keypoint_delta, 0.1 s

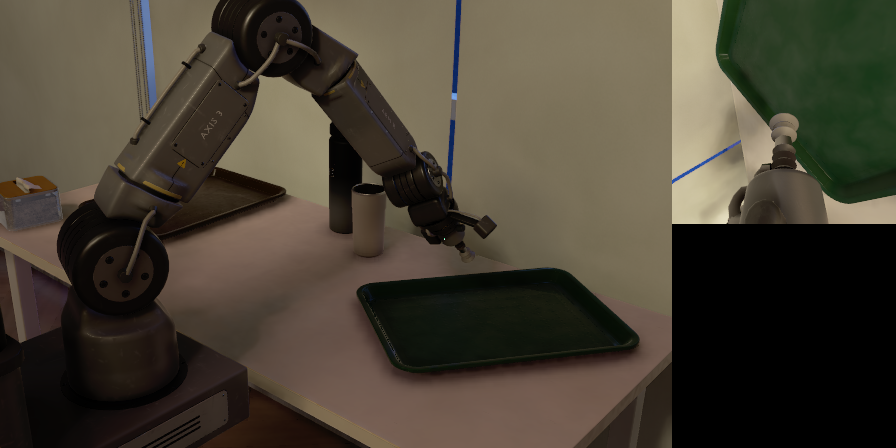R 219 549 1238, 52 79 33, -37 56 -74, 40. Base. Camera 1436, 0 37 93, 100 0 0

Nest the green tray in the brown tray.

R504502503496505497495503496 B500500500
